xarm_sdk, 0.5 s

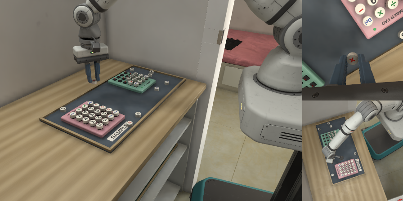R 686 71 104, 0 0 -100, 69 73 0, 19. Base. Camera 278 765 482, 22 -83 -51, -96 -28 4
arm.set_servo_cartesian([686.2, 70.5, 104.1, -179.7, -0.1, 136.6])
arm.set_gripper_position(145)
base.move(0.0, 0.0, 0.0)

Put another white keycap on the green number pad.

arm.set_servo_cartesian([636.6, -49.4, 90.9, -179.4, -0.1, 105.1])
arm.set_gripper_position(0)
